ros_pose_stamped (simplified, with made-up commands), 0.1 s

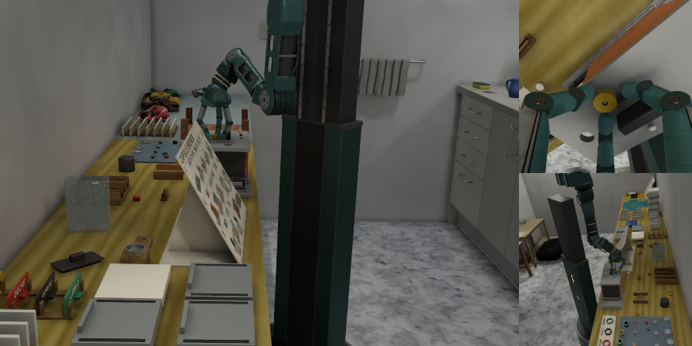R 55 -287 179, 0 0 -100, -90 44 0, 37, tips 0 -24 152, 26 15 153, -23 13 152. Base. Camera 1470 1144 620, -72 -63 -27, -67 75 3
pose: {position: {x: 0.0552, y: -0.2871, z: 0.1790}, orientation: {x: 0.528, y: -0.849, z: 0.000, w: 0.000}}
gripper: {position: 0.0370}
thumb: {thumb_x: 0.0000, thumb_y: -0.0241, thumb_z: 0.1523}
index: {index_x: 0.0262, index_y: 0.0151, index_z: 0.1527}
middle: {middle_x: -0.0225, middle_y: 0.0130, middle_z: 0.1520}
base: {forward: 0.0000, left: 0.0000, turn_left: 0.000}

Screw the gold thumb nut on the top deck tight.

pose: {position: {x: 0.0551, y: -0.2872, z: 0.1789}, orientation: {x: 0.532, y: -0.847, z: 0.000, w: 0.000}}
gripper: {position: 0.0288}
thumb: {thumb_x: 0.0000, thumb_y: -0.0191, thumb_z: 0.1523}
index: {index_x: 0.0212, index_y: 0.0121, index_z: 0.1527}
middle: {middle_x: -0.0195, middle_y: 0.0110, middle_z: 0.1530}
base: {forward: -0.0002, left: 0.0000, turn_left: 0.000}
